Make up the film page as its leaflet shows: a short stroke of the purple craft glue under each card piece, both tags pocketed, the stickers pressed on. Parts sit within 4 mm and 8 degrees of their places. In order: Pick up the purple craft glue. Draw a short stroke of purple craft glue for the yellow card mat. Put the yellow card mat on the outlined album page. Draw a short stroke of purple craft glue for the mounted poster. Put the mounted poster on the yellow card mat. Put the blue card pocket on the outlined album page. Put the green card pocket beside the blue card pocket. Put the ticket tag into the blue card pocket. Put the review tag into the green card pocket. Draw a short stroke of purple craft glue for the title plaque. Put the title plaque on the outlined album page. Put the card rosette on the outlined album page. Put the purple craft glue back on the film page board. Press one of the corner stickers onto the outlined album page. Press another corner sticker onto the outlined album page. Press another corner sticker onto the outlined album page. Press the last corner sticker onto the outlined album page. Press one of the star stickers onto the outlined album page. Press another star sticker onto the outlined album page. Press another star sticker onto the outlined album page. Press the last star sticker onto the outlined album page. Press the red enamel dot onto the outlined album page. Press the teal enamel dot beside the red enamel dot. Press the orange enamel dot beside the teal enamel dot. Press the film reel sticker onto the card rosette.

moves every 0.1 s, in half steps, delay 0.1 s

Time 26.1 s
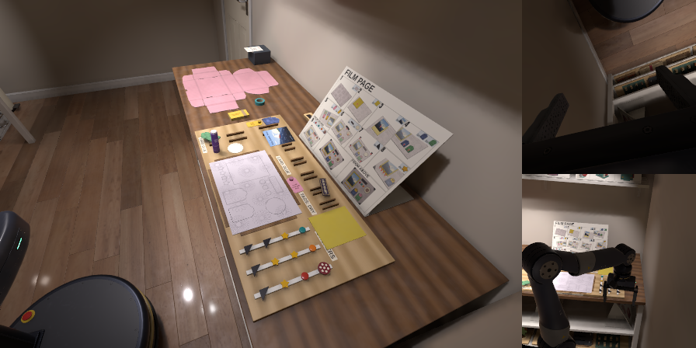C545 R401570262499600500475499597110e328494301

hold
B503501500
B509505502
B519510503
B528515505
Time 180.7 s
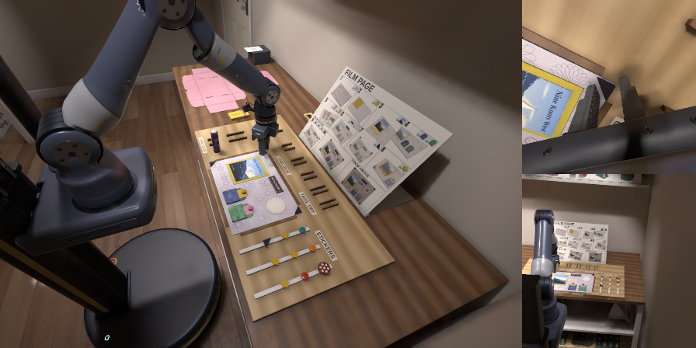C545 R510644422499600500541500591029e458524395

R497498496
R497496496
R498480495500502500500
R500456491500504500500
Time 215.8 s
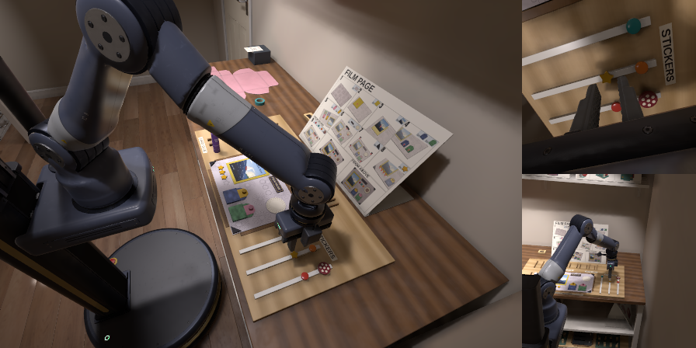C545 R527634322499600501594500535025e464524342

R496536494
R497532496
R496526498
R498520499
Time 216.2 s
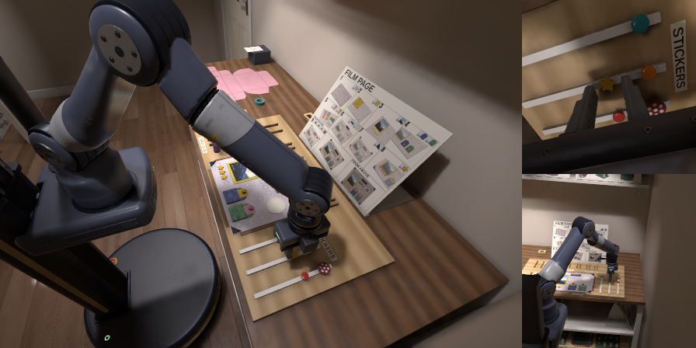C545 R527641321499600501594501535032e467527341

R498510499
hold
hold
hold
R499498502500500500483
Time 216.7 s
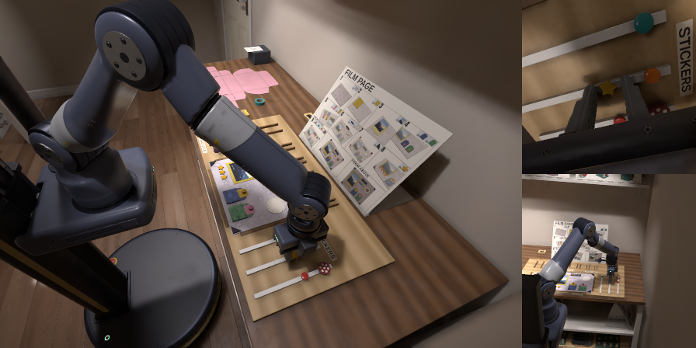C545 R527643321499600501594501535032e467528340

hold
hold
hold
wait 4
R497472501
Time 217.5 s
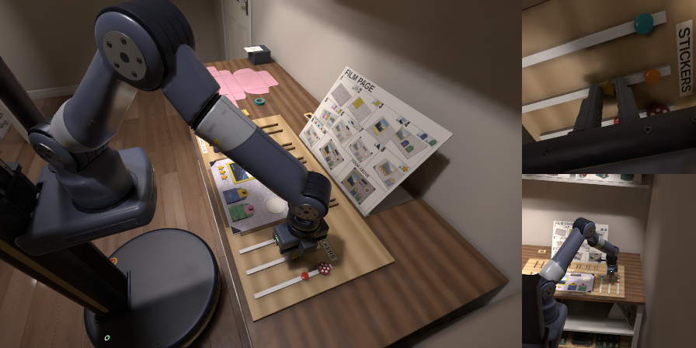C545 R527643321499600501594501535018e467528341

R490448507
R468450536
R444466569
R427482590
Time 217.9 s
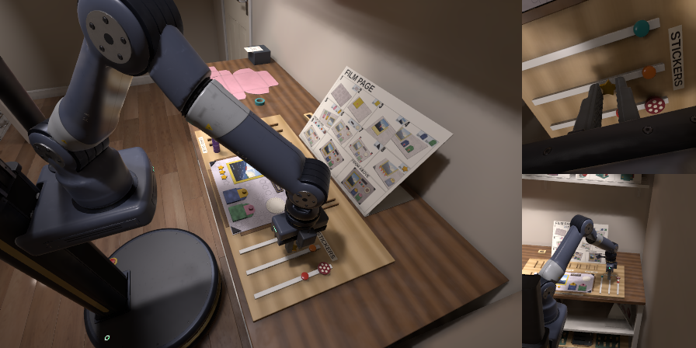C545 R523634326499600501594500535018e460519346

R422494596
R421498598
R419500597
R419500597
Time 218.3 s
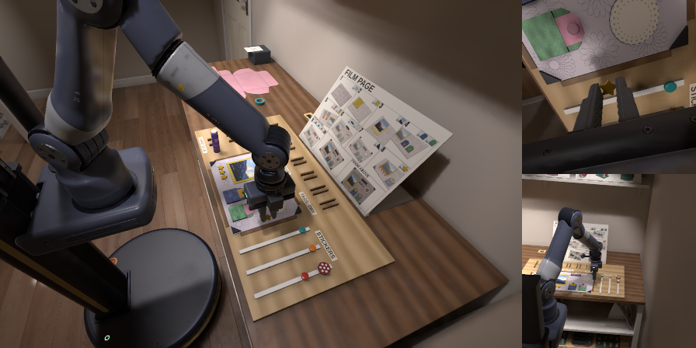C545 R506633348499600500594501535018e450510357

R419500597
R421500598
R422500596
R427506590
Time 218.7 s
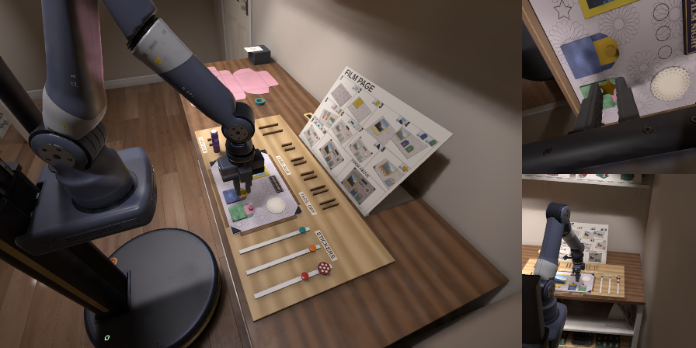C545 R489633369499600500594501535018e441504367

R435516578
R460532548
R485540517
R498528504
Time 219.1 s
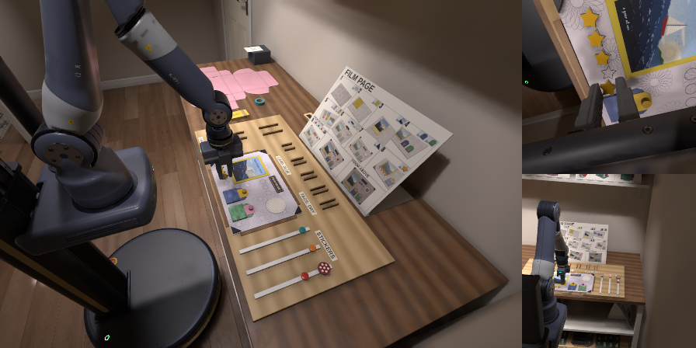C545 R478638383499600500594501535018e442505374

hold
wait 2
R501500498
hold
R502500496
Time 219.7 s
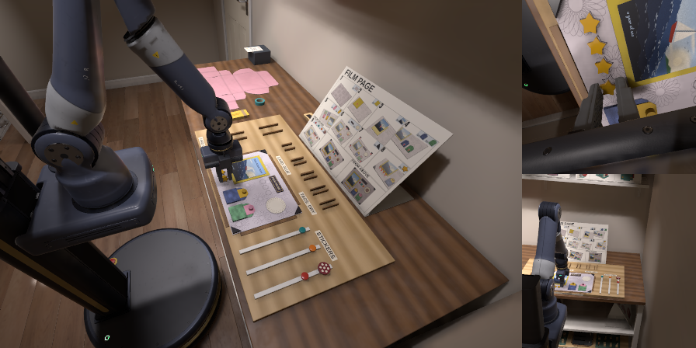C545 R478641383499600500594501535018e443506374

R502500496
hold
hold
R500510500
R500518500
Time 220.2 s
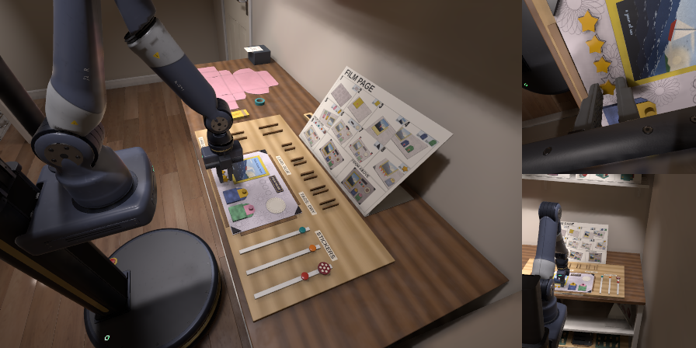C545 R479641383499600500594501535018e444507374

R498518499
R498512499
R498506499
hold
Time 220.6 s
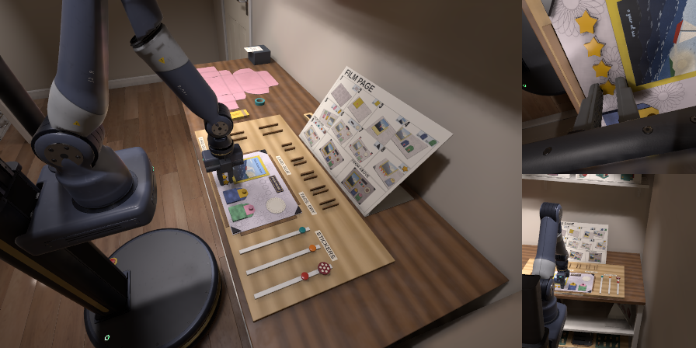C545 R479644383499600500594501535019e446508375

hold
R500506500500500500510
R500506500500500500505
hold
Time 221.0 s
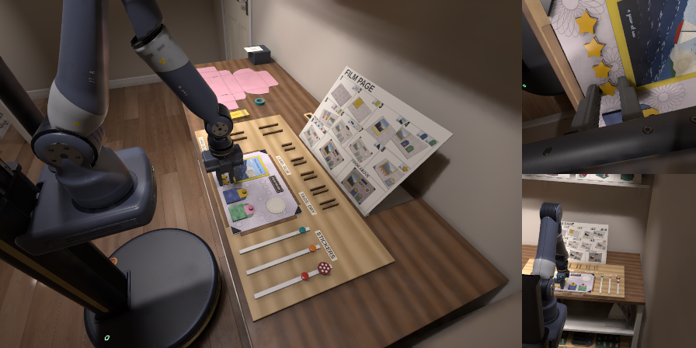C545 R478645383499600500594501535025e447508375

R501502498
R501500498
R501498498
R502482496
R503456493
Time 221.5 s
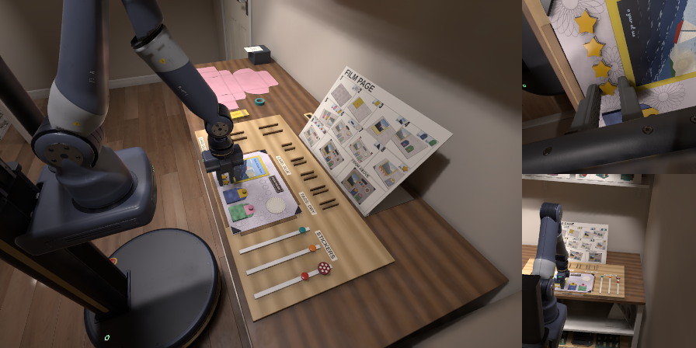C545 R479643383499600500594501535024e445507374

R520450472
R548464436
R567480408
R577490397
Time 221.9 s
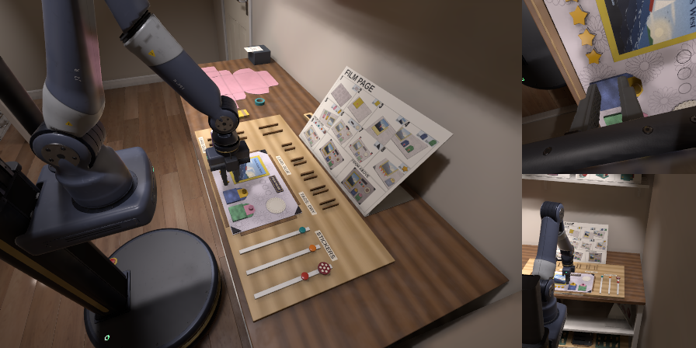C545 R490635368499600501594501535024e443505366

R577496397
R579498393
R578498395
R577498397
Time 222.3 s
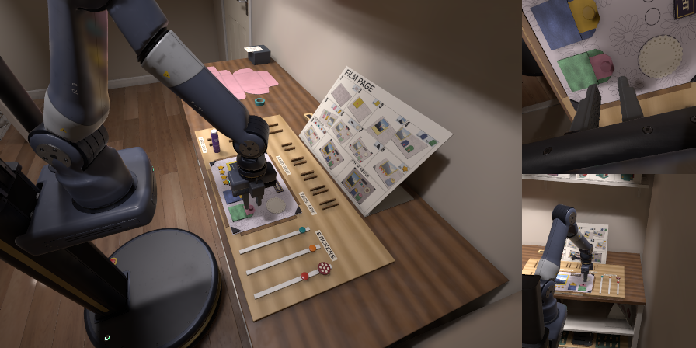C545 R504634348499600501594501535024e451511355

R578496395
R578496395
R577498397
R577498397
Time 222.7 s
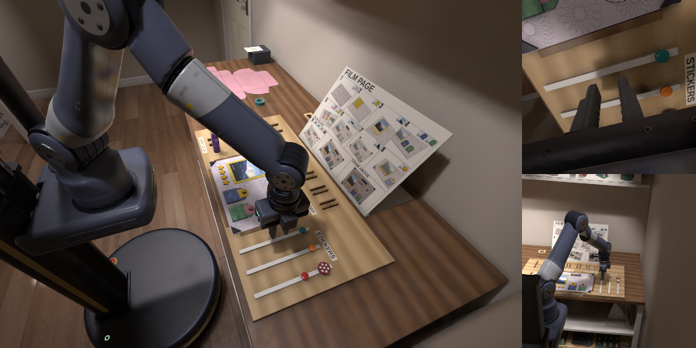C545 R521633325499600501594501535024e460520343

R566496411
R549498432
R529498461
R512498484
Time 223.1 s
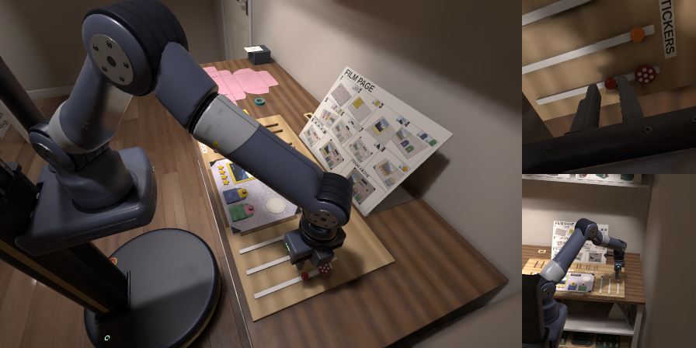C545 R532633309499600501594501535024e466529336

hold
R497498501
hold
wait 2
R496498503
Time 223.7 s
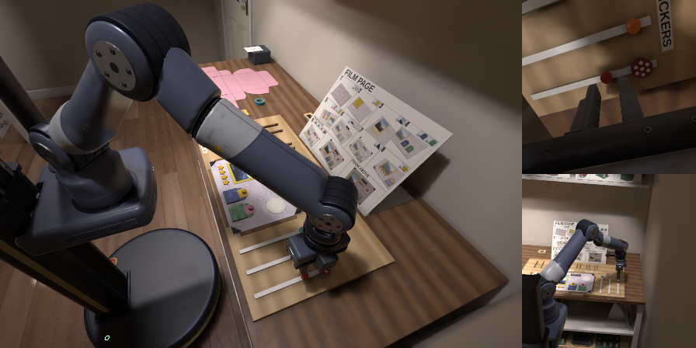C545 R532633309499600501594501535024e466529336

hold
hold
hold
R497514496500500500506
R494532493
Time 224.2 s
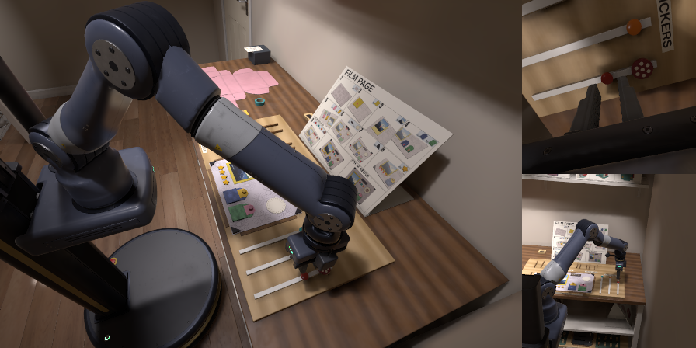C545 R532633309499600501594500535024e467530335

R494536493
R496532494
R499526497
R498518499
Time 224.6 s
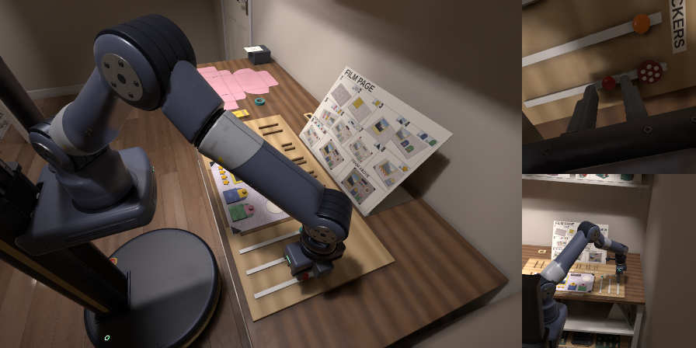C545 R532642308499600501594501535030e469533334

R497510501
hold
hold
hold
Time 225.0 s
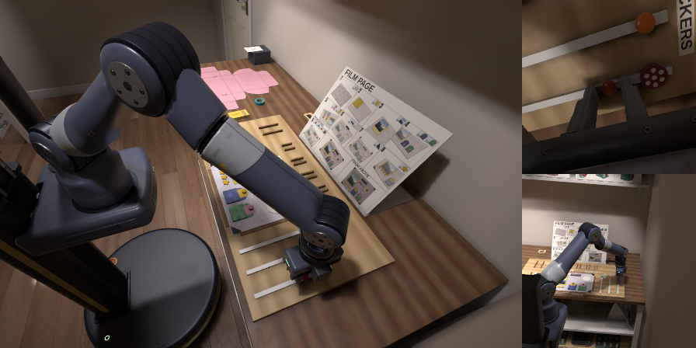C545 R532643308499600501594501535030e469534334

R500498500500500500483
hold
R497498501
hold
hold
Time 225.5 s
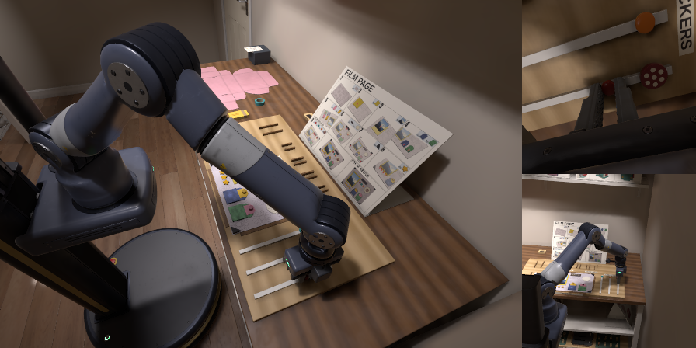C545 R532643308499600501594501535016e469534334

hold
R499472502
R495448511
R482450547
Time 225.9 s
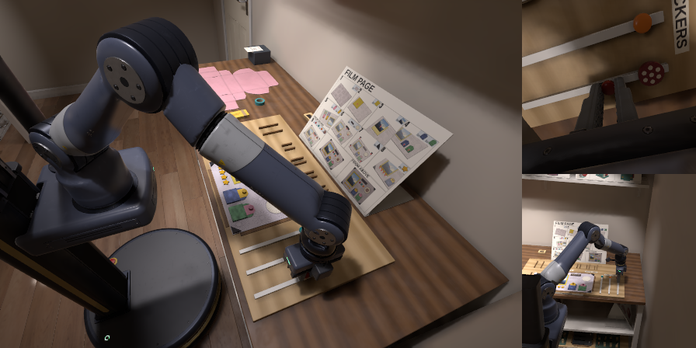C545 R531638309499600501594501535016e467531335

R471466586
R464482609
R459492620
R457498621
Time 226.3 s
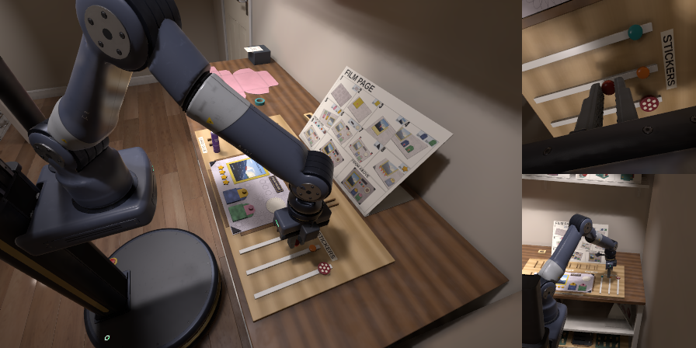C545 R525633331499600500594501535016e462521347

R458500619
R459500622
R459500620
R460500618
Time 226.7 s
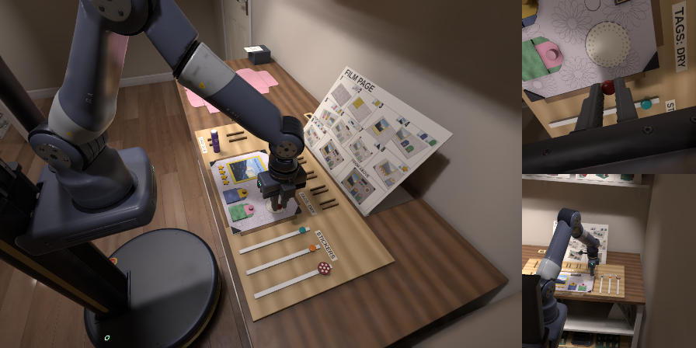C545 R516633357499600500594501535016e457515360

R461500616
R462506615
R468514597
R479530559
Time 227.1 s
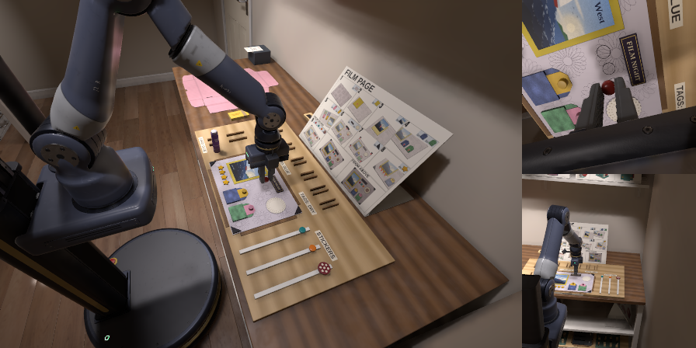C545 R509635381499600499594501535016e454513372

R492540523
R499528502
hold
hold
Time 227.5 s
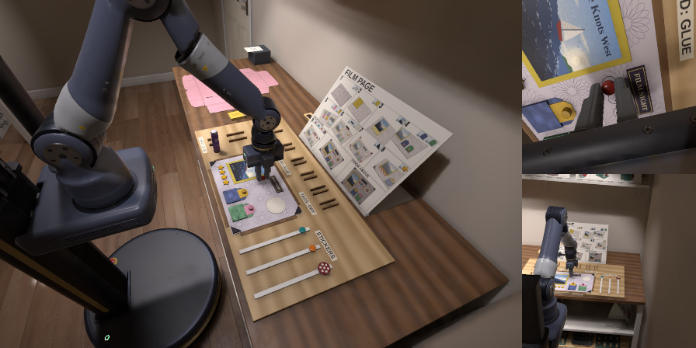C545 R508641384499600500594501535016e457516374

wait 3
R499500497
hold
R499498497
hold
hold
R498508499
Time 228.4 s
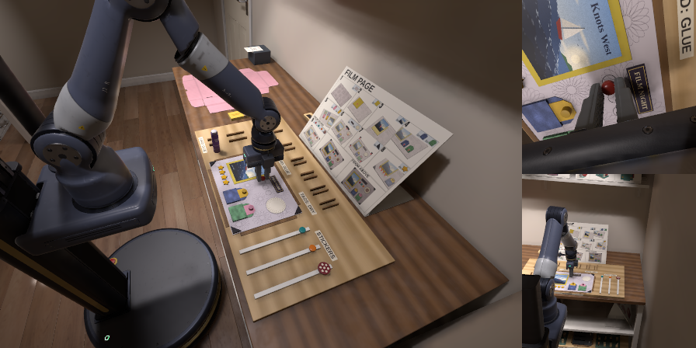C545 R508641384499600500594501535016e457516374

R498518499
R498520499
R500514500
hold
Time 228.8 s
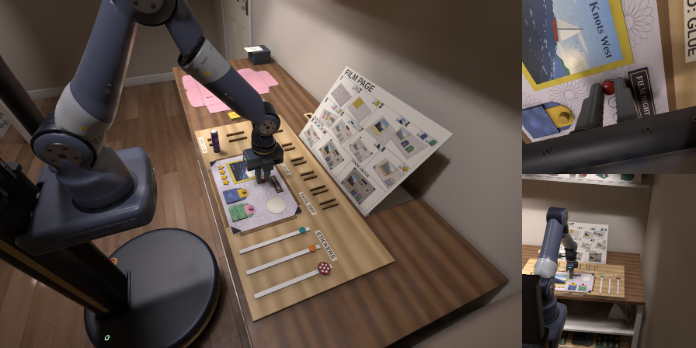C545 R508644384499600500594501535016e459518375

hold
R501502498500500500510
R501502498500500500508
hold
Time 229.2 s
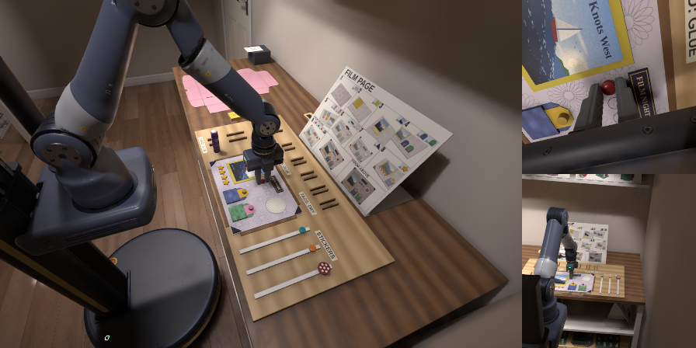C545 R508644384499600500594501535024e459518374

R500502500
R498500499
R498496499
R500484500
R501464498
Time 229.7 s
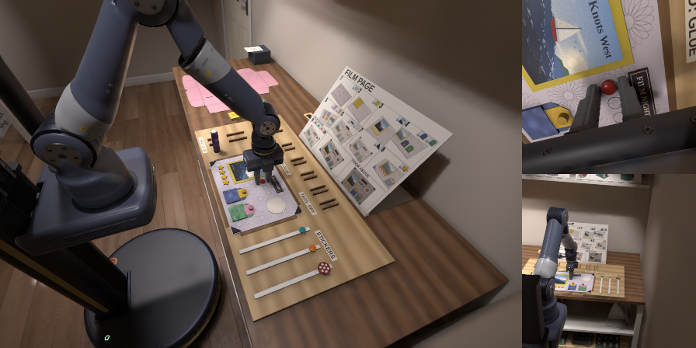C545 R508644384499600500594501535024e458517374

R512454479
R531460448
R547472423
R553484410
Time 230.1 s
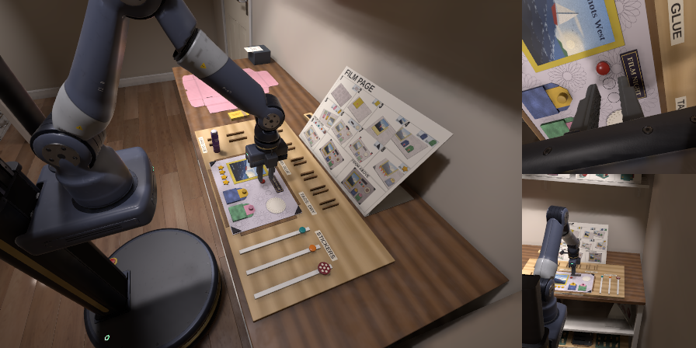C545 R513635377499600500594501535024e457515368

R558492404
R561494403
R557496405
R556496409
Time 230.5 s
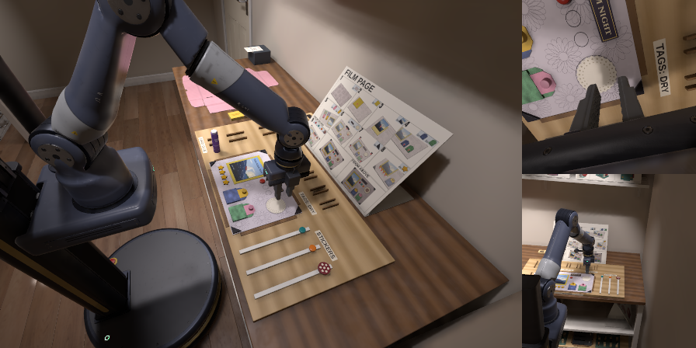C545 R525634356499600501594501535024e463520358

R548496421
R535496444
R521496465
R507498486
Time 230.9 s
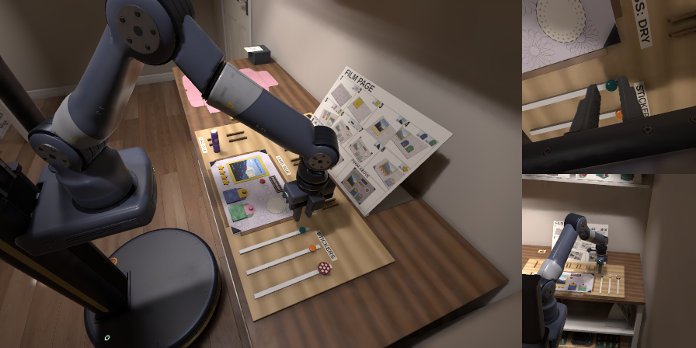C545 R534633341498600501594501535024e467525351

hold
hold
hold
hold
